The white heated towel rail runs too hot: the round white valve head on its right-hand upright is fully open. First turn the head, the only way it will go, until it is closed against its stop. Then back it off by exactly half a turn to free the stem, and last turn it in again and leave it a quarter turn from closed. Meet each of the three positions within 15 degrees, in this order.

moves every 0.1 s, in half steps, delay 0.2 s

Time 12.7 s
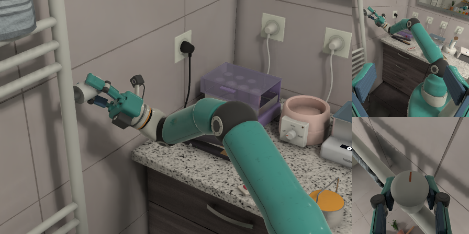C530 R450646541423437487439565546042e530647497 L496622359519511597597484483096e555600298

R500498500510500512500
R500498500510500512500
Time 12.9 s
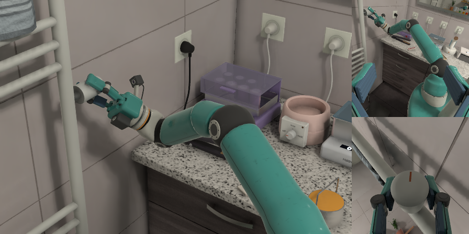C530 R450646541425435485437561548042e529649497 L496622359519511597597484483096e555600298

R500498500
R500498500
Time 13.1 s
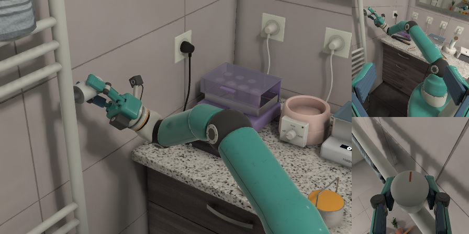C530 R450646541428432483434557550042e527652498 L496622359519511597597484483096e555600298

hold
hold
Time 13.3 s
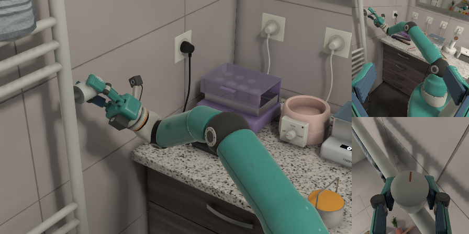C530 R450646541429432482434556550042e527653498 L496622359519511597597484483096e555600298

hold
R500498500500500500510
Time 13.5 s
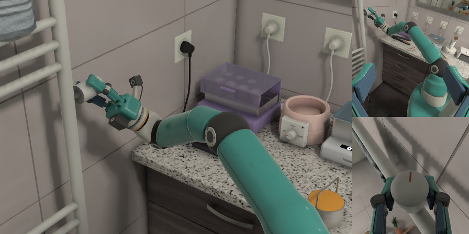C530 R450646541429432482434556550042e527653498 L496622359519511597597484483096e555600298

R500498500498500498500
R500498500495500495500
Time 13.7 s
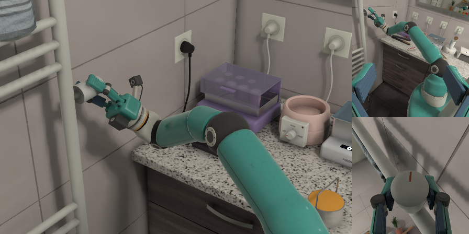C530 R450646541429432482434556550042e527653498 L496622359519511597597484483096e555600298

R500498500494500491500
R500498500489500484500
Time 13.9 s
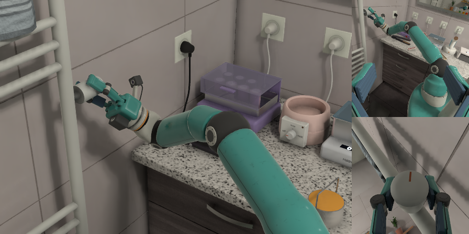C530 R450647541428433483435558549051e528651498 L496622359519511597597484483096e555600298

R500498502484500477500
R500498500479500473500
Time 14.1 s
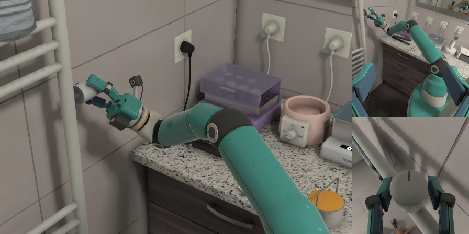C530 R450647541424437486439564547052e529648497 L496622359519511597597484483096e555600298

R500500500477500471500
R500500502478500469500
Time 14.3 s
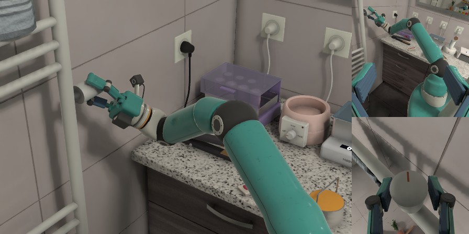C530 R450647541418444491445573541052e532642495 L496622359519511597597484483096e555600298

R502500502476500467500
R500500500476500467500
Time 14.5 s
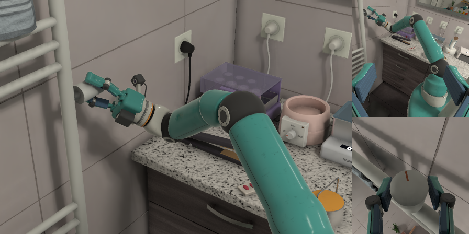C530 R450647541412453495454582535052e535636493 L496622359519511597597484483096e555600298

R500500500478500469500
R500500502478500469500
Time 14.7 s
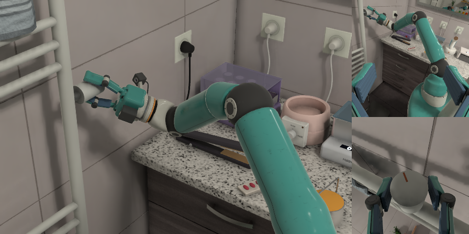C530 R450647541407464499465590526052e538631490 L496622359519511597597484483096e555600298

R500500502476500469500
R500500500476500469500
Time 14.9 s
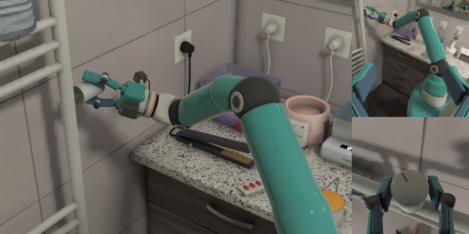C530 R450648541403475502476595518052e540626488 L496622359519511597597484483096e555600298

R500500498478500469500
R500500500478500469500
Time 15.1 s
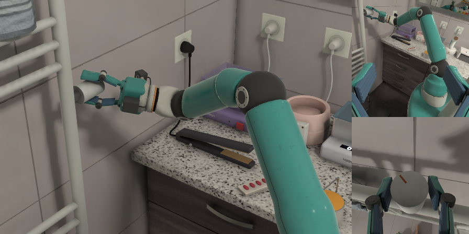C530 R449648541401487504487599509052e541623485 L496622359519511597597484483096e555600298

R500500500476498469500
R500500500476498469500
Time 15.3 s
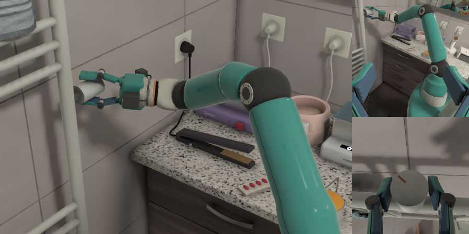C530 R449648541400499504499600501052e543620483 L496622359519511597597484483096e555600298

R502500500476500467500
R502500498476500467500
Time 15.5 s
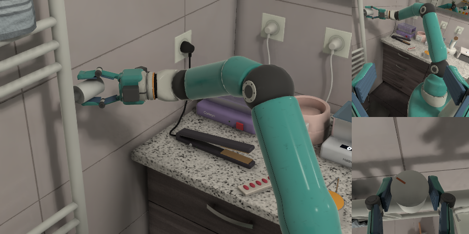C530 R449649541401511503511599491052e543619482 L496622359519511597597484483096e555600298

R500500498478500469500
R500502500476500469500
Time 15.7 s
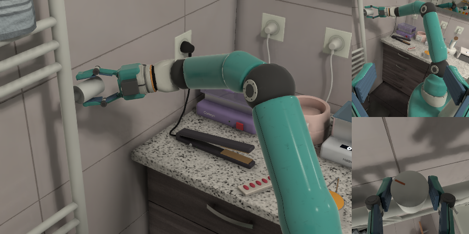C530 R450649541403524501523596483052e543618481 L496622359519511597597484483096e555600298

R502502500476500469500
R502500498482500476500
